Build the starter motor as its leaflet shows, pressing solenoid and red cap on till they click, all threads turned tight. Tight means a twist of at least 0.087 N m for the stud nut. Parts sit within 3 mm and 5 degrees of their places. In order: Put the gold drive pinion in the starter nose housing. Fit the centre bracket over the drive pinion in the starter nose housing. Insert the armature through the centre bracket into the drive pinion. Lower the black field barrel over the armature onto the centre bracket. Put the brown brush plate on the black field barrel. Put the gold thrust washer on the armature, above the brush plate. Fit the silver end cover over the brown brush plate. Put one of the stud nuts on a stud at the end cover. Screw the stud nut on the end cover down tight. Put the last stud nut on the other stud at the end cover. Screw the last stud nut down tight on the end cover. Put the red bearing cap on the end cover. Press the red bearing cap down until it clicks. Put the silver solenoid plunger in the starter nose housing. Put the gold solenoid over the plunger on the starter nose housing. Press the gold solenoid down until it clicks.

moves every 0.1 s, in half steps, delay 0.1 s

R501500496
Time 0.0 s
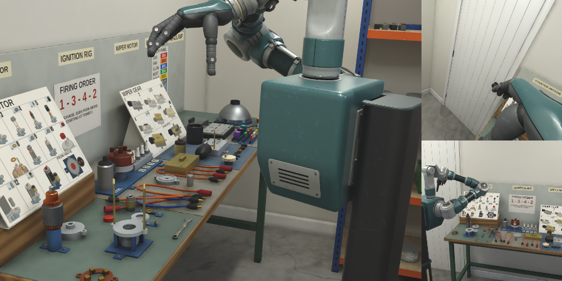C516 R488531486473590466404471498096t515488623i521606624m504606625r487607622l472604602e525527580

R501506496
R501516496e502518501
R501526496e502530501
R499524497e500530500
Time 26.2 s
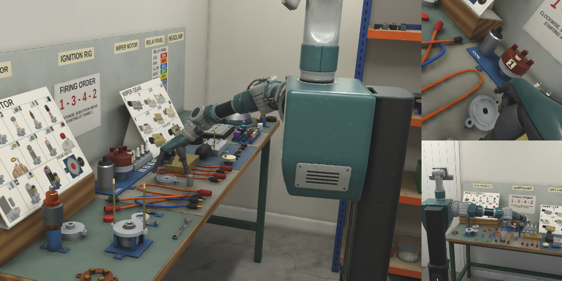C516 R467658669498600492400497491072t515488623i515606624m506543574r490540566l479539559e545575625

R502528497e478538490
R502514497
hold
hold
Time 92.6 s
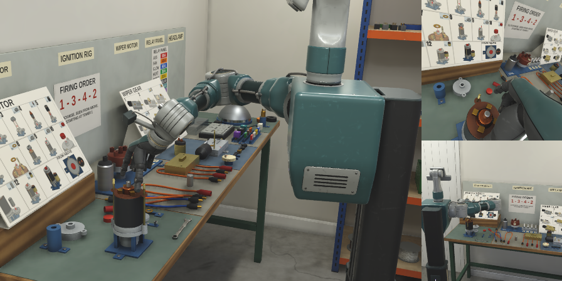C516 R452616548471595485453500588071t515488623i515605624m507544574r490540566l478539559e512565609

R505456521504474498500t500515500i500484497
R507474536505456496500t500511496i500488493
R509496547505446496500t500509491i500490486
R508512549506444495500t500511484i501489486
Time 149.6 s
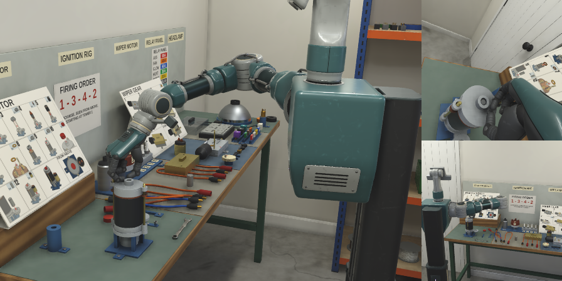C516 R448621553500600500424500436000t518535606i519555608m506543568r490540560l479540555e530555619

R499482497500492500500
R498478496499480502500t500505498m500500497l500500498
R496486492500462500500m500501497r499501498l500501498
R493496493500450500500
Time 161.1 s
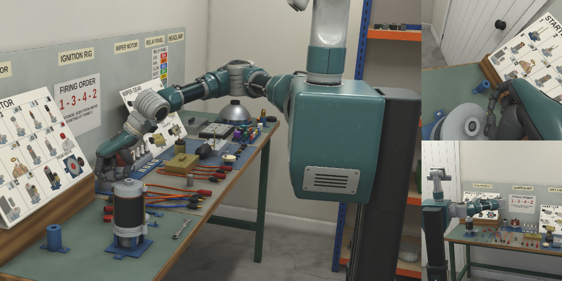C516 R441620551499600499404499472000t517535606i522554608m507545562r490542556l478541551e524559616

R502498497500500500500
hold
Rt504510495i499489493r499501500
hold
R499498497t502506497i499494496
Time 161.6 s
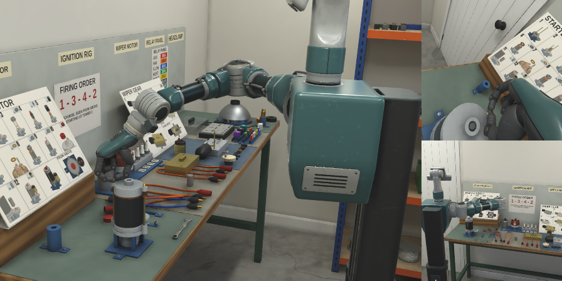C516 R441620551499600499404499472000t517535606i520554609m507545562r490543556l478541551e524559617

R499498497t499501500i503498499r501499500
R498498496502498501500t499499500i504500500
R498496496502492501500t499498500i503501499
R498498496503476499500t500498499i502502499
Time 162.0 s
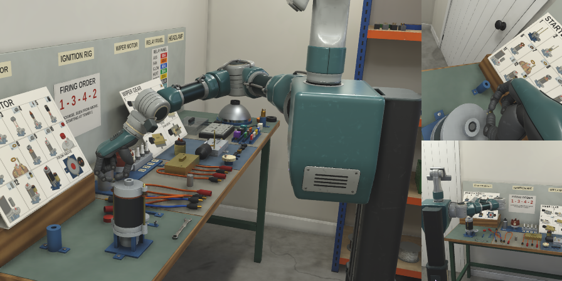C516 R440620551499600499404499471001t517534607i522554609m507545562r491542556l478541551e524559616

R499500497501452498500t500497500i501503500
R501500496500434500500t500495501i498508500m500499505r499500503l500499504
R502498497500426500500t500496500m500498507r499499504l500499503
R502498494500424500500t501499500i497504500m499499508r500499507l501498506e480508491
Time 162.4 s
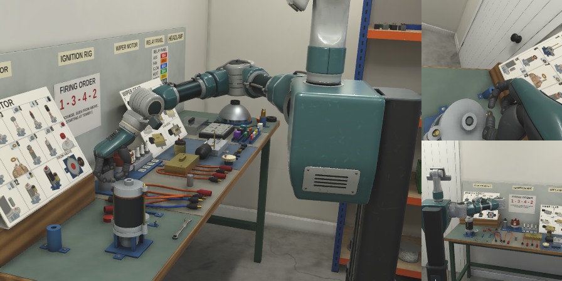C516 R440620550500600500421500439008t517529607i522560608m507544565r490542558l478541553e523560616

R502498494500422500500t501503500i498501500m499500506l500500503e474528485
R503500492500412500500i498500500m500500504r500499504l500500503
R506502495500402500500m500500503r500500502l500500502
R505500493500396500500i498500500r500500502
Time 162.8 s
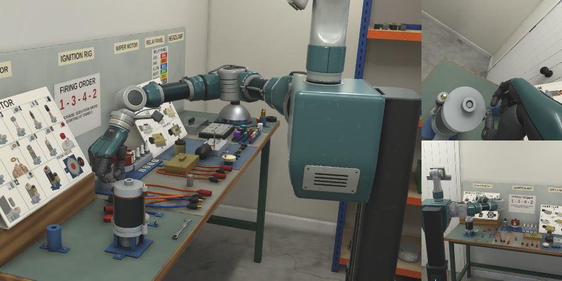C516 R440620550501600501469501405007t518531607i519562608m506544573r490540564l478540557e515565611

R505498493500396500500
R506500495500396500500l501500501e427506437
R508502496502400501500e428490436
R505500496502432501500e450484453
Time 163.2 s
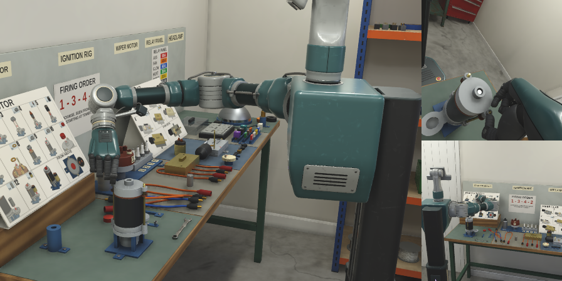C516 R441621549500600500542500409007t518531607i518563608m506544574r490540566l479540559e501567599

hold
hold
hold
hold
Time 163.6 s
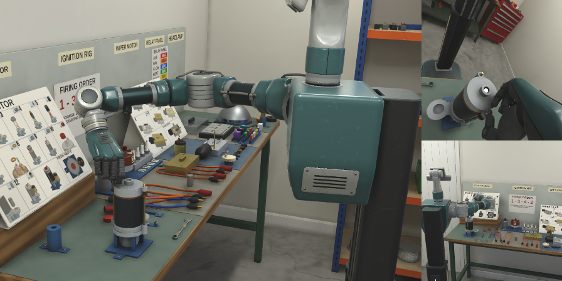C516 R441621549500600501560501420007t518531607i518563608m506544574r490540566l479540559e498565597

hold
Rt500505500i501494500
hold
Rt500503500i501494500
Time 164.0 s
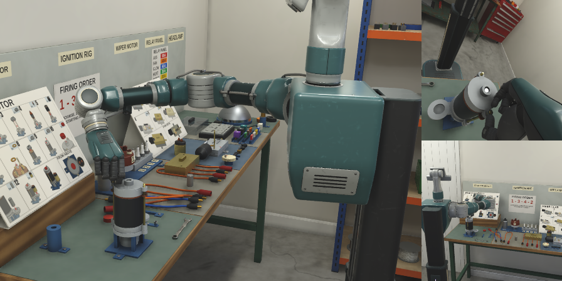C516 R441621549500600501560501420004t517533607i518560609m506544574r490540566l479540559e498565597

Rt500498499i500494499
Ri500494499
Rt500501499i500498499
Rt501506497i501495496m500500498r500500498l500500499
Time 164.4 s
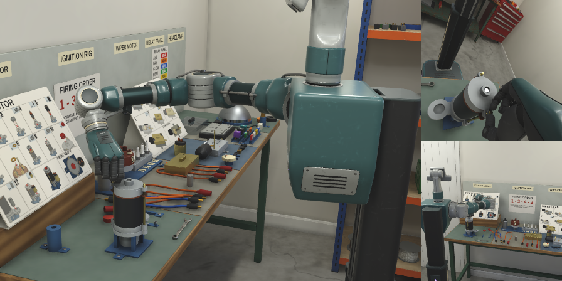C516 R441621549500600501560501420002t517532606i519554609m506544574r490540566l479540559e498565597

Rt501510495i502493494m500500497r500500497l500500497
R501500498500518500500i502492495m500500497
R501500498500560500500t501510495i502490494m500500497r500500497l501500498
R500500500500592500500i501489494m500500497r500500497l501501498
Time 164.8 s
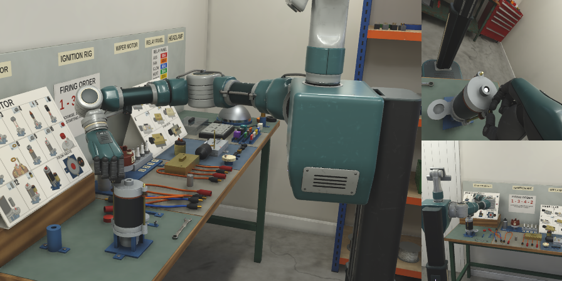C516 R441621549500600501551501414000t518534606i520555608m506544571r491540563l479540557e502566600

R502500501500606500500t501511495m500500497l500500498e575494564
R502500501500606500500m500500497r499500497l500500498
R502500501500604500500t502511494m500500497l500500498
R503500499499600502500m500500497r500501497l500501498
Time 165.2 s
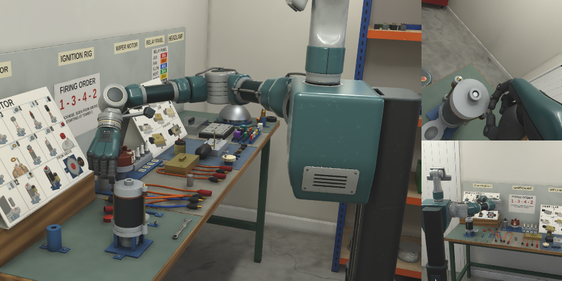C516 R440620550501600501480501402000t517534607i521555609m506544567r490540560l479540554e516564612

R503500499499590502500e548478528
R504500498499580502500m500501498r500501498l500501498
R504500498500576500500
R504500498500576500500
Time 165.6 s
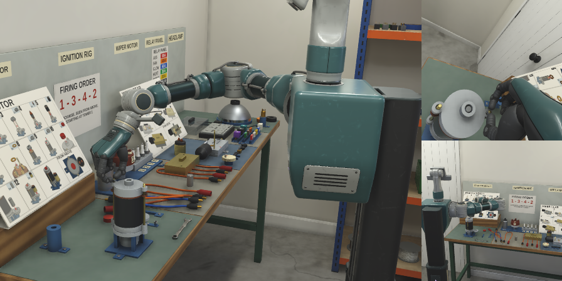C516 R440620551500600500426500433000t517534607i521555609m506544564r490541557l478541552e524559616

R504500498502576501500t503511494i500488493m500501499r500501499
R502500497502556501500
hold
hold
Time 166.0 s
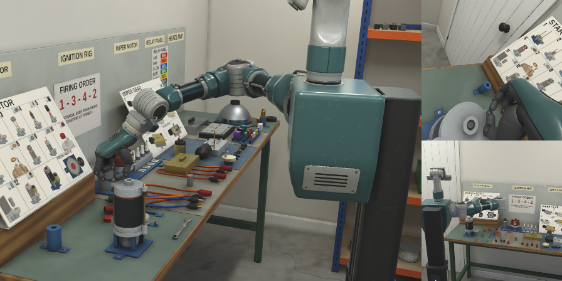C516 R440620551499600500404499472001t518534607i519554609m506545563r490542556l478541551e524559616

hold
Rt501508496i502493496r500501500
Rt500502499i500498499r500501500
Rt500499500i500501500r500499500
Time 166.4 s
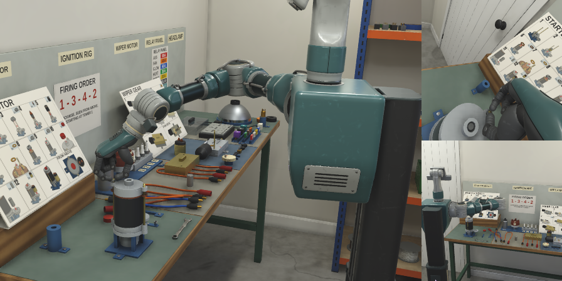C516 R440620551499600500404499472001t518534607i519554609m506546563r490542556l478541551e524559616

R502500494t500498500i499502500r500499500
Rt500497500i499502500
Rt500497500i499503500
Rt500495501i499507500m500500502r500499502l500499501
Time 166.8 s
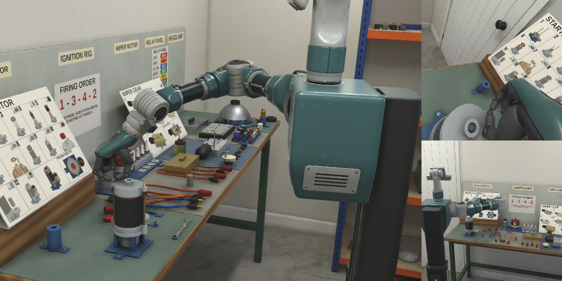C516 R440620551499600500404499472004t518531607i518556609m506546563r491542556l478541551e523559616

Rt500496500i500506499m500499506r500499506l501497503
Rt500499499i500504499l500498505
Rt500503499m500500506l500499503
Rt500504500m500499505r500500502l500500502
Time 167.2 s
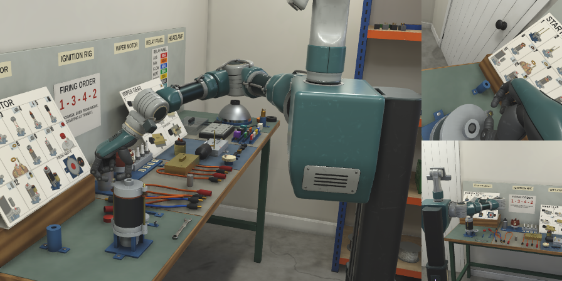C516 R440620551499600500404499472011t518528606i518562608m506544568r491540562l478539555e523559616

R501496498500494500500m500499505r500500502l501500502
R502496497500480500500m500500502
R501498496500456500500m500500502r499500502l500500502
R501500496500438500500r499500502l500500502
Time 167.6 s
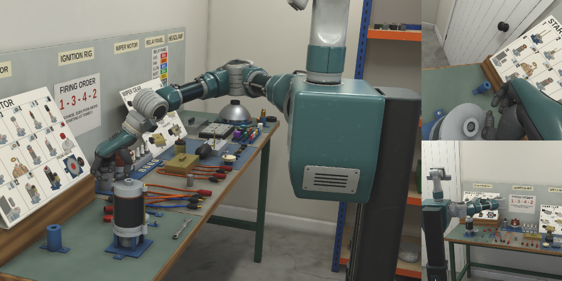C516 R440620551500600500407500462007t518531607i518563608m506544573r491540564l479539557e524559616

R501498496500428500500
R502498494500424500500r500500501e481504492
R502498494500422500500l500500501e476526486
R502498494500414500500
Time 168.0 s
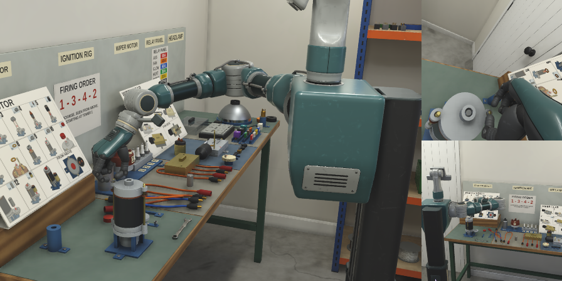C516 R440620551500600501438501421007t518531607i518563608m506543574r490540566l479539559e521561615

R505502493500404500500
R505500493500398500500
R506498492500396500500
R506498495500394500500
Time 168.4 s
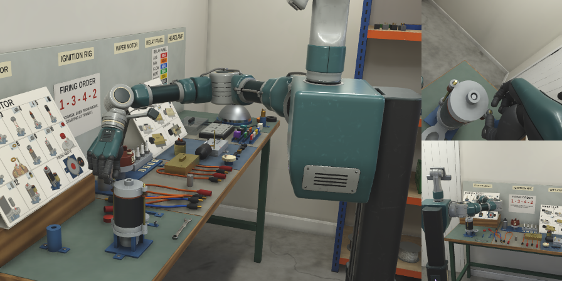C516 R440620550500600501502501400007t518531607i518563608m506543574r490540566l478539560e509567606

R506502495500396500500e427496433
R505502496501426498500e446482448
R504498498503466499500
hold
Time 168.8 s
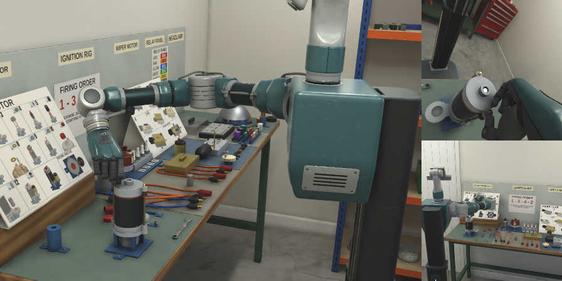C516 R441621549501600501559500420007t518531607i518563608m506543574r490540566l478539560e498565597

hold
hold
hold
Rt500504500i500496500
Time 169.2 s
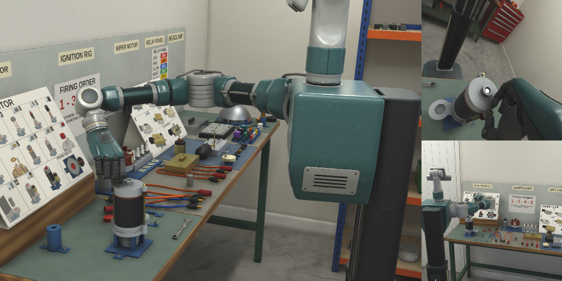C516 R441621550500600502560501420007t518531607i518563608m506543574r490540566l478539560e498565597

Rt499505500i500495500
Ri500495500
Rt500498499i501495500
Ri501495500
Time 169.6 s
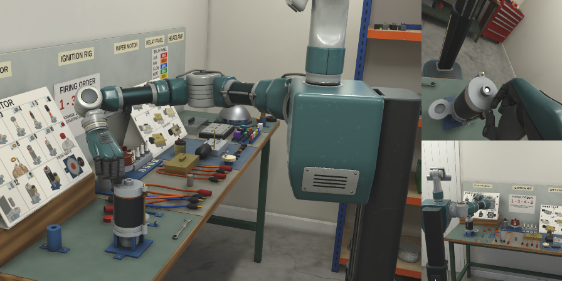C516 R441621550500600502560501420002t517534607i518558608m506543574r490540566l478539560e498565597

Ri501495500
Rt500500499i500499499
Rt500505498i500496497m500500498r500500499l501500499
Rt501509497i501493495m500500497r500500497l501500497
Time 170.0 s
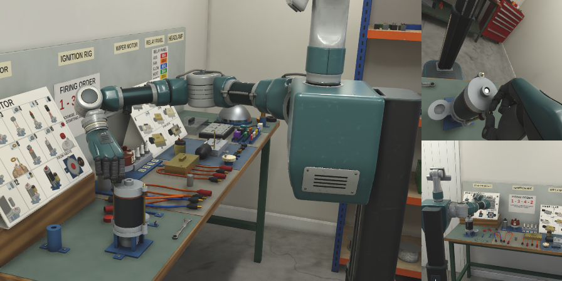C516 R441621549500600502560501420001t517533606i519554608m506544574r490540566l478539559e498565597

Rt501510496i502491494m500500497
R501500498500512500500m500500497r500500497l501500497
R499502497500552500500t501510495i503488493m500500497r500500497l501501497
R498502499499588502500i502488493m500500497
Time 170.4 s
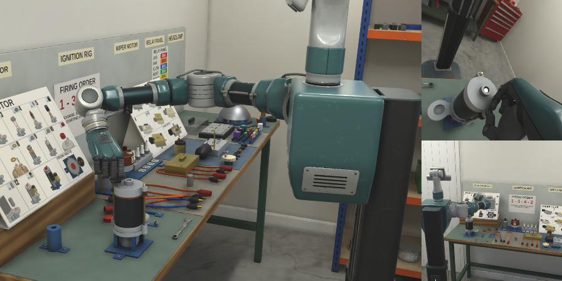C516 R441620550501600502547501412000t519534606i519555608m506544570r490540562l479539555e501565599

R500502500499604502500m500500497r500500497l500500498e571498563
R500502500500608500500m500500497l500500498
R500502500500606500500m500500497r500501497l500500498
R500502500499602502500
